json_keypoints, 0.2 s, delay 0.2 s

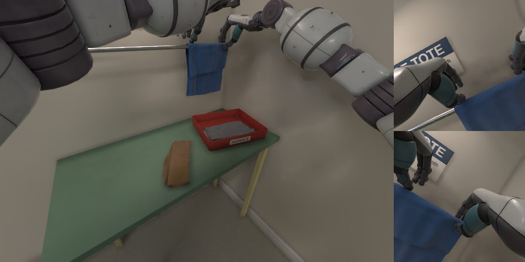R 1036 -403 409, 60 22 -77, 73 23 64, 16, tips 21 41 154, 30 77 156, 5 77 156. L 1009 -219 436, 58 5 -81, -78 -25 -57, 22, tips 22 -37 154, 30 -79 155, 6 -79 155. Base. Head -17 33. Camera 266 -25 437, 80 -25 -54, -29 -96 0
{"right": {"points": [963.5, -429.8, 500.4, 1022.7, -407.1, 397.0, 1048.9, -398.7, 420.1], "thumb": [21.2, 40.8, 153.7], "index": [29.6, 76.9, 155.8], "middle": [5.2, 77.3, 155.5]}, "left": {"points": [939.4, -225.3, 533.7, 992.8, -224.5, 424.2, 1025.3, -214.2, 448.1], "thumb": [21.5, -36.7, 153.6], "index": [30.1, -78.8, 154.6], "middle": [6.2, -78.9, 154.7]}, "base": [0.0, 0.0, 0.000], "head": [-0.297, 0.576]}

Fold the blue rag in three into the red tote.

{"right": {"points": [959.1, -432.9, 504.9, 1024.0, -408.4, 406.5, 1038.6, -403.7, 419.3], "thumb": [22.1, 50.7, 150.6], "index": [29.3, 66.7, 152.7], "middle": [5.5, 71.3, 153.1]}, "left": {"points": [939.6, -226.6, 530.1, 989.9, -226.6, 418.4, 1028.5, -214.4, 446.7], "thumb": [21.5, -29.7, 153.6], "index": [30.0, -78.2, 154.6], "middle": [6.2, -78.5, 154.6]}, "base": [-0.1, 0.0, 0.000]}
